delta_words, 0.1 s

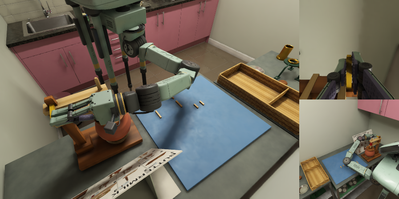R -250 318 233, -96 0 -30, 0 -100 0, 9. Base. Camera 622, -3 73 68, 100 4 0

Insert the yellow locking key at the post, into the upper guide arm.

R left 4 away 9 close 9 B500500500
